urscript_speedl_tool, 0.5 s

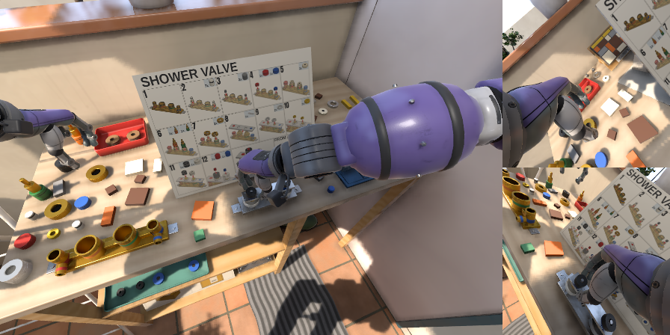R 7 424 269, 0 100 -1, -73 1 68, 30, tips 15 23 124, 23 68 125, 6 68 125, -10 40 66. L -378 346 317, 0 100 0, 1 0 -100, 52, tips 15 -13 124, 23 -80 125, 6 -80 126, -10 -40 66. Base. Head 0 52. Camera 487, 0 78 62, 100 0 0

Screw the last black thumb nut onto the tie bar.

speedl(in_tool([0.011, 0.001, -0.001, 0.00, 0.00, 0.00]), a=5) # right
rq_move(171) # right
set_thumb([0.000, 0.000, 0.000]) # right
set_index([0.001, 0.003, 0.001]) # right
set_middle([0.000, 0.003, 0.001]) # right
set_ring([0.000, 0.000, 0.000]) # right
speedl(in_tool([0.000, 0.000, 0.000, 0.00, 0.00, 0.00]), a=5) # left
rq_move(116) # left
set_thumb([0.000, 0.000, 0.000]) # left
set_index([0.000, 0.000, 0.000]) # left
set_middle([0.000, 0.000, 0.000]) # left
set_ring([0.000, 0.000, 0.000]) # left
set_base([0.000, 0.000, 0.000])
set_head([0.00, 0.00])
